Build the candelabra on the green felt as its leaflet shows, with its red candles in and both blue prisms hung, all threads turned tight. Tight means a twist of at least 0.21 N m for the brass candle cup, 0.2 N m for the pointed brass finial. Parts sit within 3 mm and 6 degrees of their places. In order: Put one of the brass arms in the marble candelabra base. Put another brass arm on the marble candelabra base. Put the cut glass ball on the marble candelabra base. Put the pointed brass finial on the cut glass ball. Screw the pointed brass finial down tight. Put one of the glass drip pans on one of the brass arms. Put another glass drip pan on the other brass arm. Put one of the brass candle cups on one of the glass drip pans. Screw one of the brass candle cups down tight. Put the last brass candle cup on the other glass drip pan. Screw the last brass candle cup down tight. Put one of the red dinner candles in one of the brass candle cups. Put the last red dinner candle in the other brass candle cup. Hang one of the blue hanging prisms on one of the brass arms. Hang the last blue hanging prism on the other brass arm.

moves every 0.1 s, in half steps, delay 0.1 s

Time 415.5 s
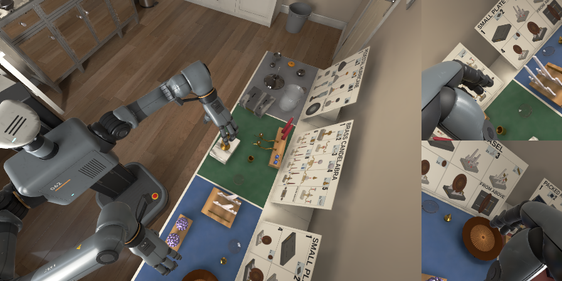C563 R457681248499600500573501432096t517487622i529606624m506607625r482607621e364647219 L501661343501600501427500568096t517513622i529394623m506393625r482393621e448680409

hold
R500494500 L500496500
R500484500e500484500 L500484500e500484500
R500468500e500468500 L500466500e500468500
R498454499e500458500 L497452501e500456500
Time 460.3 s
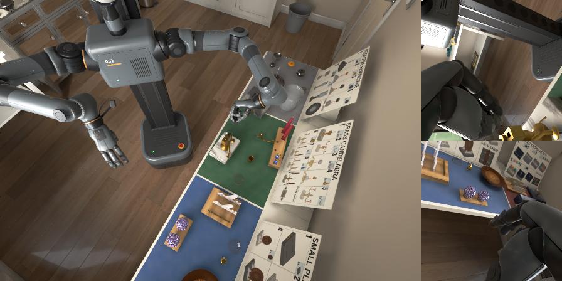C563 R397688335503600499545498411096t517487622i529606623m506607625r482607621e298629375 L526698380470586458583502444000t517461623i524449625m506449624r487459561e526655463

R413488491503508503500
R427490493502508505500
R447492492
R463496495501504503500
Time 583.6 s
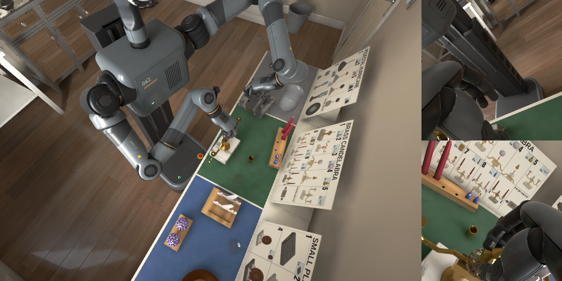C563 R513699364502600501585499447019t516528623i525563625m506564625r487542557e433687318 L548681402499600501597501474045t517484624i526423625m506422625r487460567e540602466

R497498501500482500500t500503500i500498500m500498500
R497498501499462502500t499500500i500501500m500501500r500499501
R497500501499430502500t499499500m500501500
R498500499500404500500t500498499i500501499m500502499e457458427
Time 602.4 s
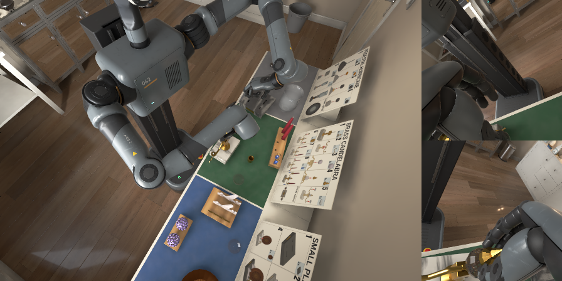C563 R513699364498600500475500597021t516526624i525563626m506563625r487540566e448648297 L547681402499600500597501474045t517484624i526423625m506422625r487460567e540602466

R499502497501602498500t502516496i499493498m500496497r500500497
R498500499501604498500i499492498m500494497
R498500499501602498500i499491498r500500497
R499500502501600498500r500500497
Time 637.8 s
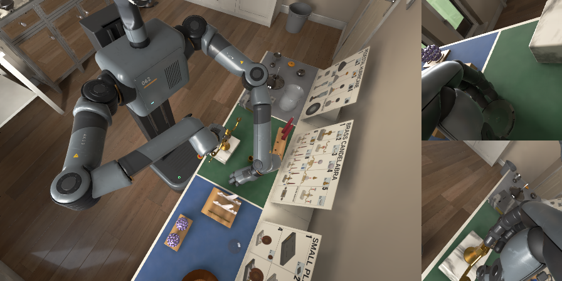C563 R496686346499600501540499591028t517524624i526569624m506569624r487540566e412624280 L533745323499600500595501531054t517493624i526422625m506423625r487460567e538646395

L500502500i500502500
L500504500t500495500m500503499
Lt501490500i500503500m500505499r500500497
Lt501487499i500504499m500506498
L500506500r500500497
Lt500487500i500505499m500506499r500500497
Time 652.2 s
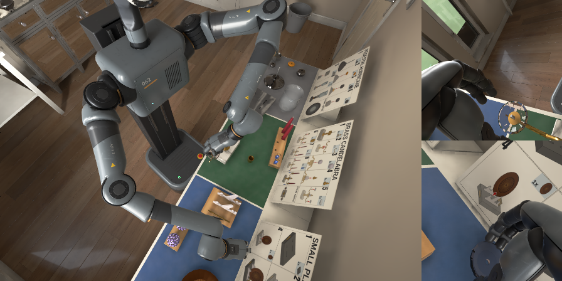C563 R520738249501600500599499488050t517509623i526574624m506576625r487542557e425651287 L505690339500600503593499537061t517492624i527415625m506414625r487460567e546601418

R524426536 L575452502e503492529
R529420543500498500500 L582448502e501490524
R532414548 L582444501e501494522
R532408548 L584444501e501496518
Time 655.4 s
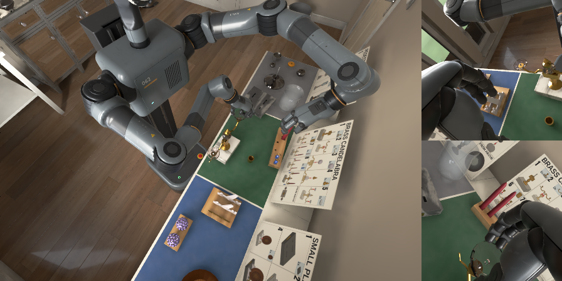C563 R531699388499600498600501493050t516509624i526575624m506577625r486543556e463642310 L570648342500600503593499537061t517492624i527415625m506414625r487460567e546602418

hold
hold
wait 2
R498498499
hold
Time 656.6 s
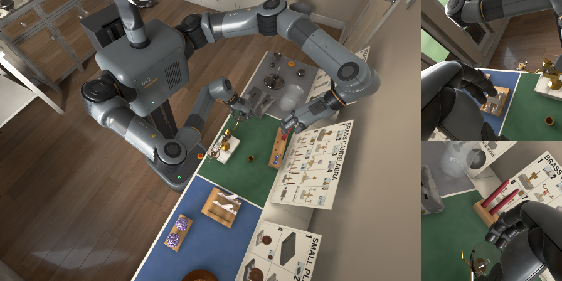C563 R530701388498600498600502493050t516509624i526575624m506577625r486543556e463644310 L570648342500600503593499537061t517492624i527415625m506414625r487460567e546602418

R500506500
R498506499
R498506499
R500506500
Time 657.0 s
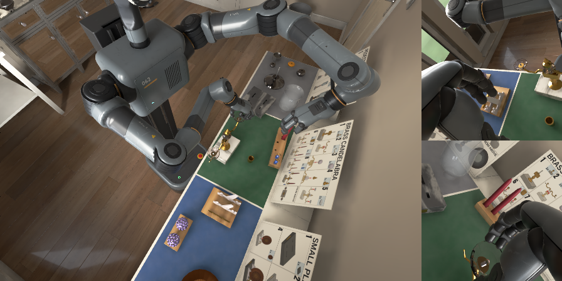C563 R530703388498600499600502494050t516509624i526575624m506577625r486543556e463644310 L570648342500600503593499537061t517492624i527415625m506414625r487460567e546602418

R500506500
R500506500
R500506500
R498506499
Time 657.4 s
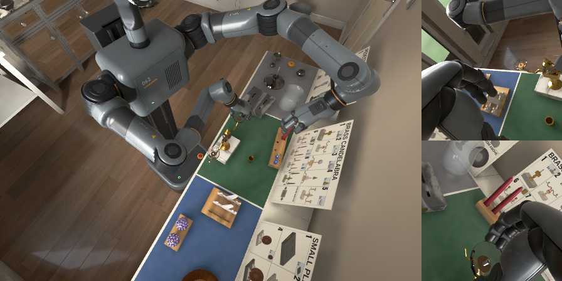C563 R530704388498600499600502494050t516509624i526575624m506577625r486543556e463645310 L570648342500600503593499537061t517492624i527415625m506414625r487460567e546602418

R498506499
R500506500
R500504500
hold
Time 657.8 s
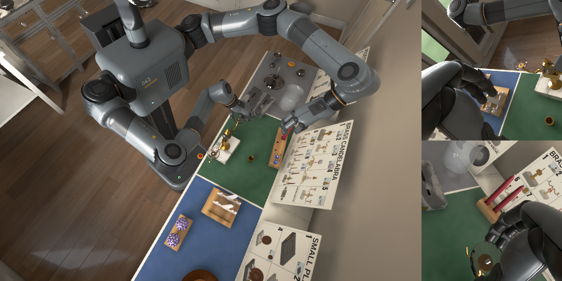C563 R530705388498600499600502494050t516509624i526575624m506577625r486543556e463646310 L570648342500600503593499537061t517492624i527415625m506414625r487460567e546602418

hold
R500500500t501506500i500498500m500497499
Rt501500500i500499500m500499500
Rt500499500i500501500m500501500
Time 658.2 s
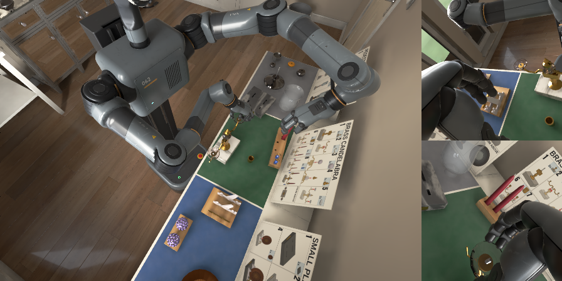C563 R530706388498600499600502494051t516509624i526575624m506577625r486543556e463646310 L570648342500600503593499537061t517492624i527415625m506414625r487460567e546602418

Rt500499500i500502500m500502500
Rt499498500i500503500m500503500
Rt500498500i500503500m500503500
Rt500496500i500504500m500504500
Rt500499500i501507500m500505500r500498504
Rt500502500r500497506
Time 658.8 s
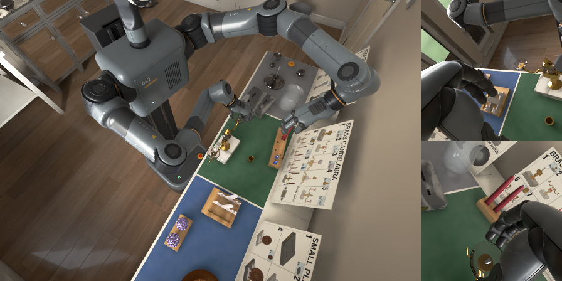C563 R530706388498600499600502494058t516505624i526579624m506581625r486543556e463646310 L570648342500600503593499537061t517492624i527415625m506414625r487460567e546602418

Rt500504500r500498507
Rr500499506
Rr500500505
Rr500500503
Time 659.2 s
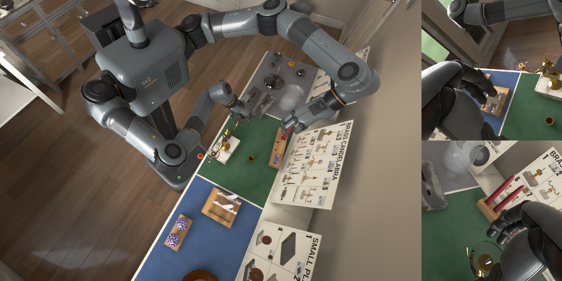C563 R530706388498600499600502494061t516507624i527585624m506585625r487540564e463646310 L570648342500600503593499537061t517492624i527415625m506414625r487460567e546602418

R500492500 L497506501t500496500i500505500m500505500
R500480500 L495520502
R498464499e505476498 L489536504500498500500t500496500i500505500m500505500
R497450497499500502500 L485550504500496500500t500496500i500505500m500505500
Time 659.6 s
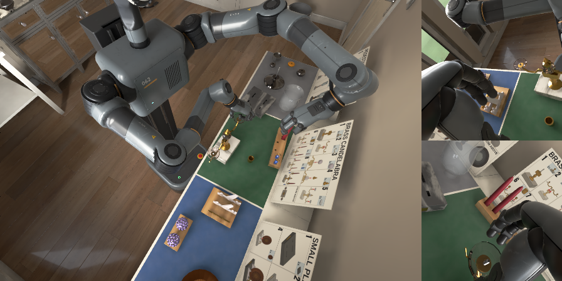C563 R530704388498600499600502494060t516508624i527585624m506585625r487540566e463645310 L569650342500600503593499537055t517489624i527418625m506418625r487460567e547602419

R492446483 L482566507498496499500t500496500e509512525
R482456460 L477582508498496499500t500496500e509516525
R471464435500498500500 L475590509497496501500m500502499e509520524
R464468417 L471594507497494501500t500494499i500504500m500504499r500500498
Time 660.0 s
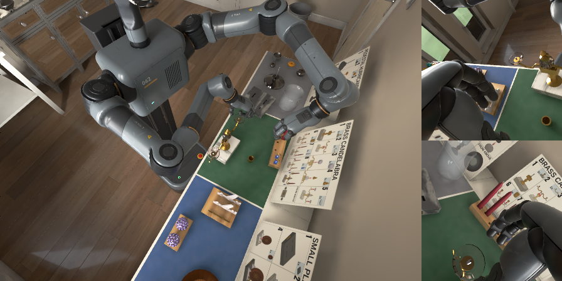C563 R528693384498600498600502494060t516508624i527585624m506585625r487540566e461639306 L565664344501600503592498540046t517485624i526423625m506422625r487460567e549605424

R461470409502496501500 L471596507498494499500t500499500i500499500m500500499r500501500
R461476409 L473598508498494499500i500499500m500499500r500500501
R459482408500498500500e409476444 L472598510497494501500r500500501e507530509
R459490408500496500500 L472596510e506530502
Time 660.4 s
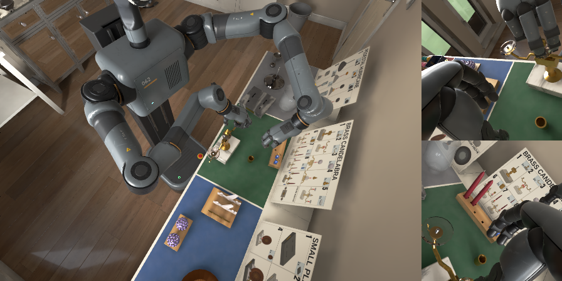C563 R520687365498600499600502496060t516508624i527585624m506585625r487540566e444636291 L559686345501600502590499543042t517482624i526423625m506424624r487460567e551612428

R460494407 L473596508498496499500e504532500
R459498404499498502500 L473598508498494499500e504536502
R459500404501496503500 L472594510497494501500e503536497
R459500404502496501500 L475590509497494501500e502538494
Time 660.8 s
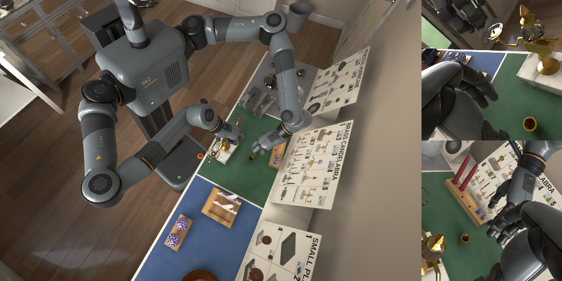C563 R511685344498600499600502499060t516508624i527585624m506585625r487540566e422630282 L553707347500600501588499547043t517483624i526423625m506423624r487460567e552619428

R458500406 L477580508e501538492
R458504406500498500500 L485566504498498499500e500530489
R460508407500496500500 L493552501
R460512407 L497538501
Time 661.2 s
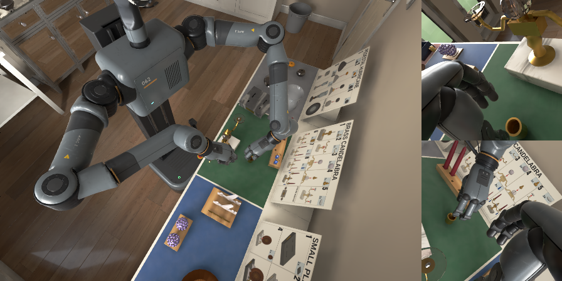C563 R502686324499600500600501501060t516508624i527585624m506585625r487540566e399624281 L549725349500600500587500549043t517483624i526423625m506423624r487460567e552627426

R461516409500498500500 L500522500
R463520413500496500500 L500510500
R468520423
R473520436
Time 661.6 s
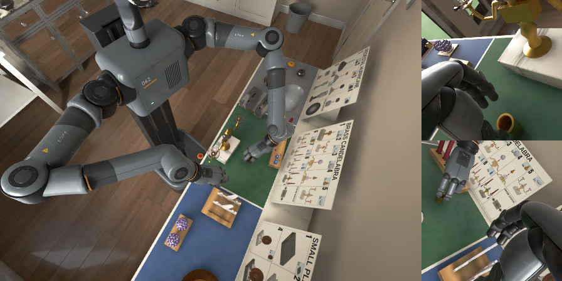C563 R494689304499600500600501504060t516508624i527585624m506585625r487540566e384619284 L548731349500600500587500549043t517483624i526423625m506423624r487460567e552631425

R477516451
R485510465500498500500
R491506481
R497502492
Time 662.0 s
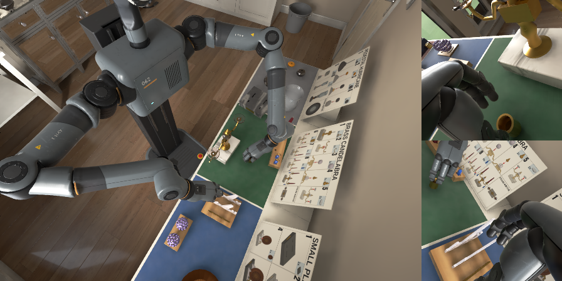C563 R489693293499600500600501505060t516508624i527585624m506585625r487540566e380617286 L548731349500600500587500549043t517483624i526423625m506423624r487460567e552631425

hold
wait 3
R499500502
hold
hold
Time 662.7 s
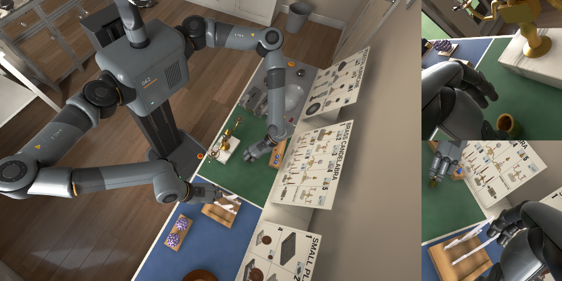C563 R489693292499600500600501505060t516508624i527585624m506585625r487540566e379617286 L548731349500600500587500550043t517483624i526423625m506423624r487460567e552631425

hold
L500506500500498500500
L502516501
L503526499
L501532498
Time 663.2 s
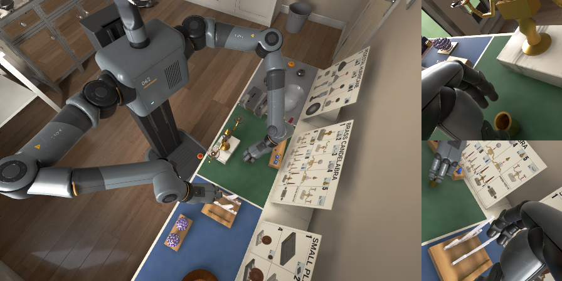C563 R488693292499600500600501505060t516508624i527585624m506585625r487540566e379617286 L549733349500600500586500550043t517483624i526423625m506423624r487460567e552632425

L501532498
L500530500
L500524500
L500518500
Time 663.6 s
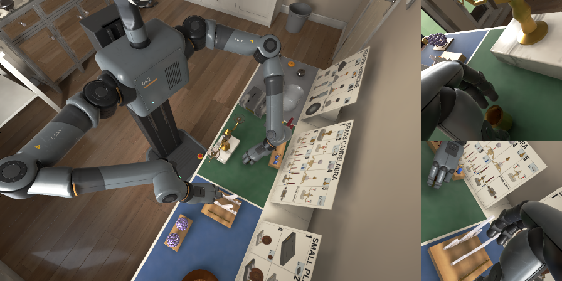C563 R489693292499600500600501505060t516508624i527585624m506585625r487540566e379617286 L549740349500600500587500550043t517483624i526423625m506423624r487460567e551637423

hold
hold
hold
Lt500494500i500505500m500505500
hold
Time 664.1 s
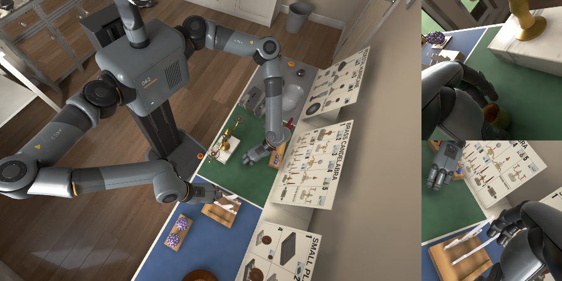C563 R488693292499600500600501505060t516508624i527585624m506585625r487540566e379617286 L549741349501600500586499550043t517483624i526423625m506423624r487460567e550638422

Li500505500
Lt500495500i500505500m500505500
Lt500496500i500505500
Lt500496500i500505500m500504500
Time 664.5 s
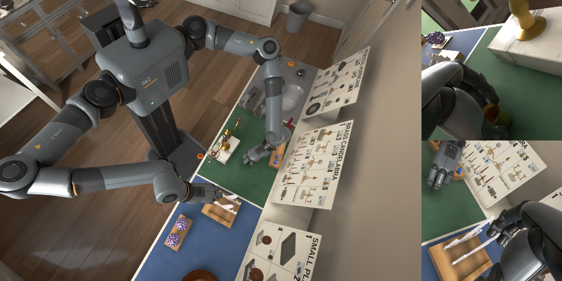C563 R489693292499600500600501505060t516508624i527585624m506585625r487540566e379617286 L549741349501600500586499550030t517476624i526430625m506430624r487460567e550638422

Lt500495500i500505500m500505500
Lt500500499i500505500
Lt500501500i500500499m500505500
Lt500496499i500502499m500501500
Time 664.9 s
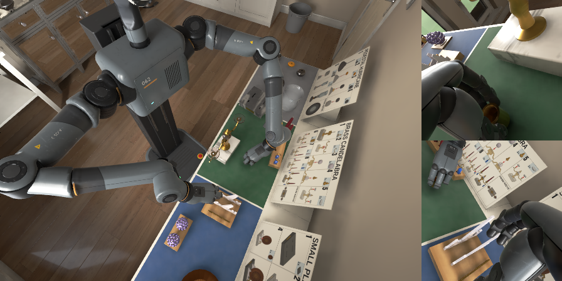C563 R488693292499600500600501505060t516508624i527585624m506585625r487540566e379617286 L549741349501600500586499550024t517475624i525434625m506435625r487460567e550638422

Lt501490498i500503499m500501499r500500499
Lt501486497i500505499m500502498r500500497
Lt501489498m500503499
Lt501491498r500500497
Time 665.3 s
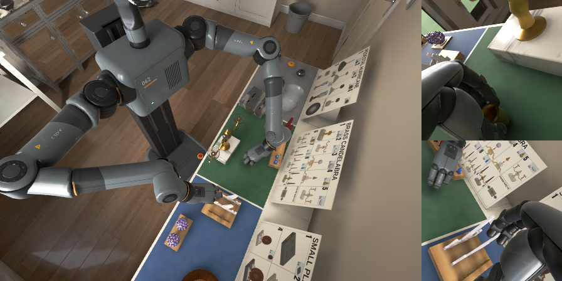C563 R489693292499600500600501505060t516508624i527585624m506585625r487540566e379617286 L549741349501600500586499550022t517473623i525434624m506434624r487460565e550638422

Lm500504499r500500497
Lr500500497
hold
Lt501490498r500500497
Li500506499
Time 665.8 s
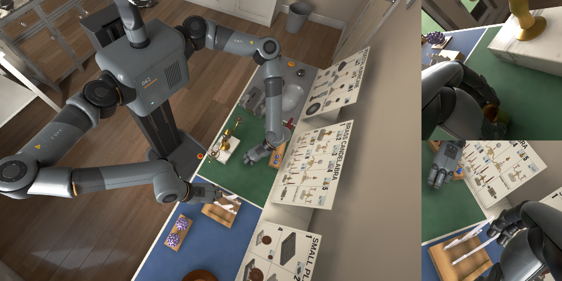C563 R489693292499600500600501505060t516508624i527585624m506585625r487540566e379617286 L549741349501600500586499550022t517473623i525434624m506435625r487460561e550638422

Lr500499497
Lm500505498
hold
Lt501489497r500499499
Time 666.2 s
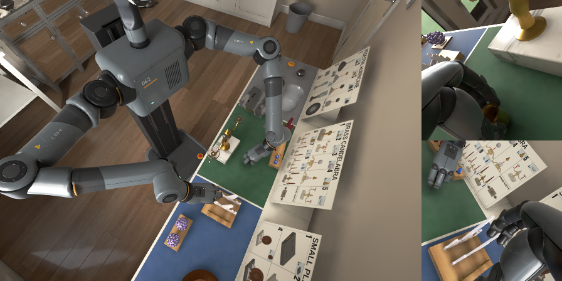C563 R488693292499600500600501505060t516508624i527585624m506585625r487540566e379617286 L549741349501600500586499550022t517473624i525434625m506435624r487459558e550638422

hold
R500492500 L500492500r500499499e501488498
R500480500 L500478500i499506498r500499499
R499464502 L500462500t501488497
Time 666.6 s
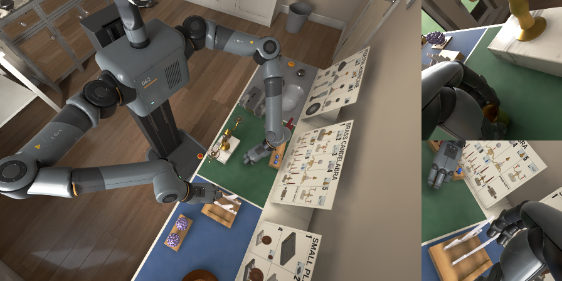C563 R489693292499600500600501505060t516508624i527585624m506585625r487540566e379617286 L549741349500600500586500550022t517473623i525434625m506435624r487458557e550638422

R499452502 L499450502i499507498m500505498
R499452502 L501436503
R499462502 L499424502e507450520
R500476500 L500414500e502444520
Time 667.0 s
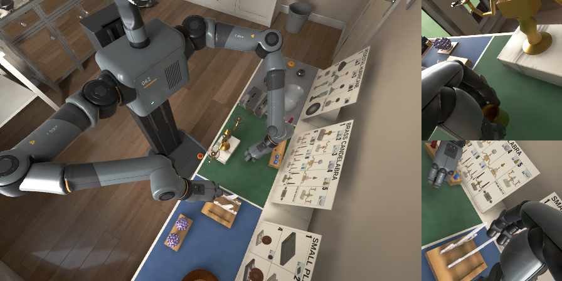C563 R489684292499600500600501505060t516508624i527585624m506585625r487540566e378614287 L549730349501600500586500550021t517473623i525434624m506435624r486457556e552631425

L500408500e501448524
L500414500e498454525
L500424500e497460518
R499500502 L498442499
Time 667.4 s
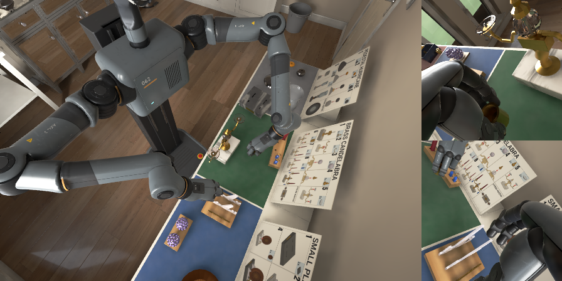C563 R489681292499600500600501505060t516508624i527585624m506585625r487540566e377612288 L549711349501600499586500550021t517473623i525434624m506435624r486457556e552619431

L498458499
L500476500
L500490500
hold
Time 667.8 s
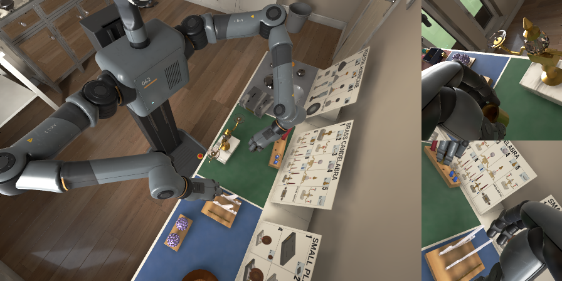C563 R488681292499600500600501505060t516508624i527585624m506585625r487540566e377613288 L548702348500600500586500550021t517473623i525434624m506435624r486457556e551615433

hold
hold
B500500504
B500500515
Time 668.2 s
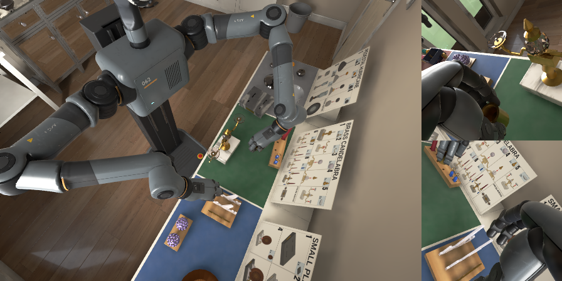C563 R489681292499600500600501505060t516508624i527585624m506585625r487540566e377613288 L549702348500600500586500550021t517473623i525434624m506435624r486457556e551615433

B500500532
L503500503 B500500548
R505498504 L504500506 B500500559
B500500566
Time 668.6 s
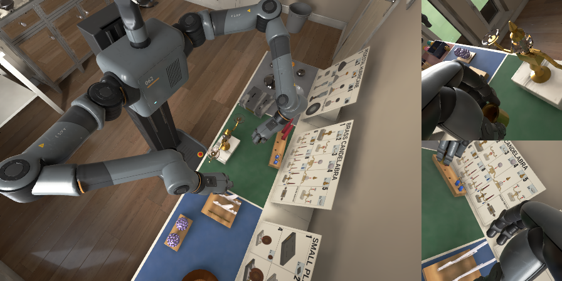C563 R500681299499600500599501516060t516508624i527585624m506585625r487540566e387613284 L554702361500600500581500559021t517473623i525434624m506435624r486457556e549615443

B500500570
R499500502 L497498501 B500500569
B500500563
R498500499 B500500554
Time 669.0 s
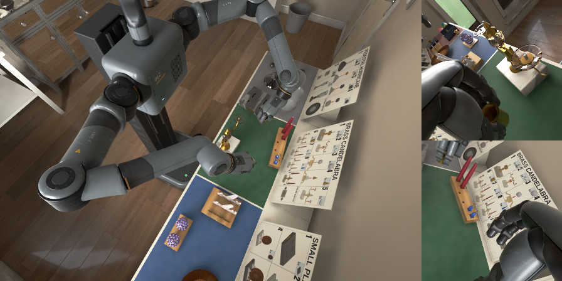C563 R522681317499600500593501536060t516508624i527585624m506585625r487540566e414613279 L561702389500600500567500574021t517473623i525434624m506435624r486457556e539615468

B501500542
B501500527
R497500497 L500498496
R496500494 L499498493
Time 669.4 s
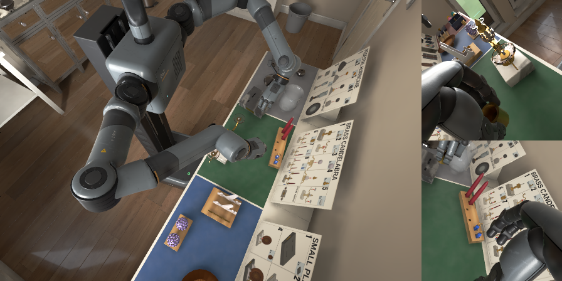C563 R532681328499600499589501546060t516508624i527585624m506585625r487540566e431613278 L563702405500600499558500582021t517473623i525434624m506435624r486457556e530615482

L498498495
hold
Lt502488498m500506498
hold
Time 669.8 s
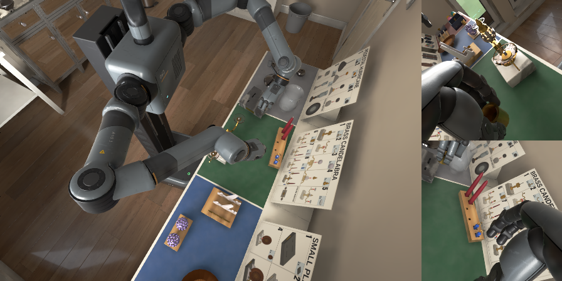C563 R531681327499600500589501546060t516508624i527585624m506585625r487540566e431613278 L562701403500600500558500581021t517473623i525434624m506435624r486457556e530615482

hold
hold
hold
R500508500e500508500 L500508500e500508500
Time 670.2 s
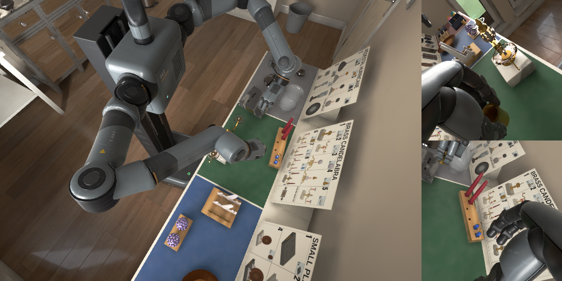C563 R531681327499600500589501546060t516508624i527585624m506585625r487540566e431613278 L562702403500600500558500581021t517473624i525434624m506435624r486457556e531615482

R500524500e500524500 L500524500e500524500
R500540500e500538500 L500538500e500538500
R500550500e500546500 L500548500e500546500
R500552500e503548499 L500554500e501550498
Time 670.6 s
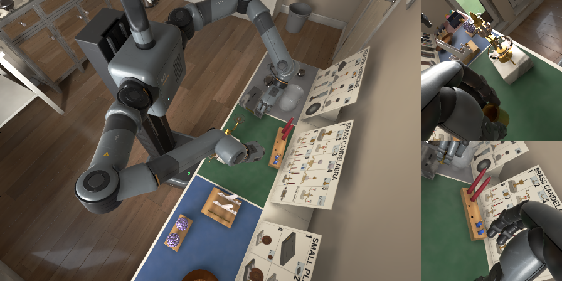C563 R531687327499600500589501546060t516508624i527585624m506585625r487540566e431617278 L563708403500600500558500581021t517473624i525434624m506435624r486457556e531620482

R500548500e500544500 L500548500e500546500
R500544500e500544500 L500542500e500542500
R498540499e498542499 L499538502e499540502
R498536499e498538499 L499536502e499538502
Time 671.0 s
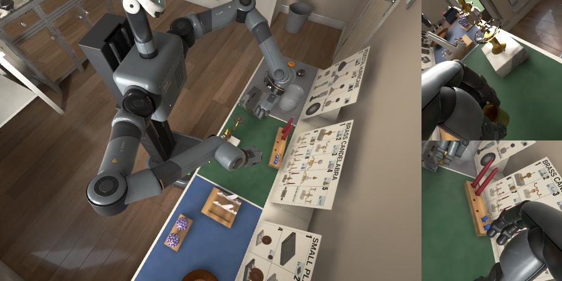C563 R531698327499600500589501546060t516508624i527585624m506585625r487540566e431628278 L563719403500600500558500581021t517473624i525434624m506435624r486457556e531630481

R500528500e499534502 L500528500e499532502
R499516502e497526501 L500516500e497522501
hold
L498498499
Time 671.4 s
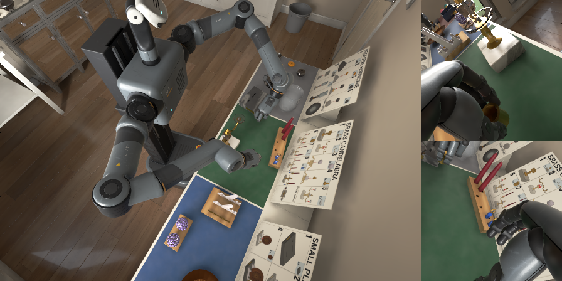C563 R531703327499600500589501546060t516508624i527585624m506585625r487540566e431635278 L563724404500600500558500581021t517473624i525434624m506435624r486457556e530637482

L498498499
hold
hold
Le499512506
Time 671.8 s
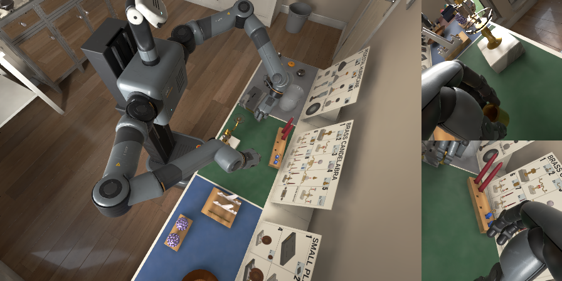C563 R531703327499600500589501546060t516508624i527585624m506585625r487540566e431635278 L562724403500600500558500581021t517473624i525434624m506435624r486457556e530637482

R500500500 Le499526513
Le498532514
Le495534517
R502498496 L499498497500498500500e496532514
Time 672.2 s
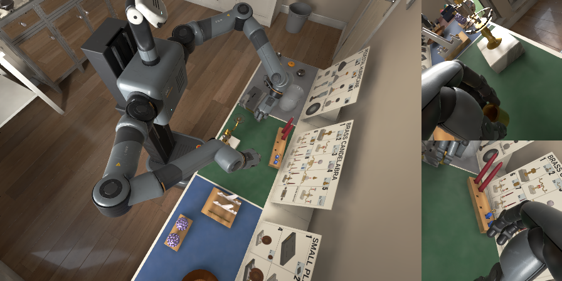C563 R531703327499600500589501546060t516508624i527585624m506585625r487540566e431635278 L562724404500600500558500581021t517473624i525434624m506435624r486457556e530642484

R504496485 L498492495500494500500e494518513
R511492470 L495488487498488499500e496504509
R517488455 L493484482498480499500
R523484442 L489478476500474500500
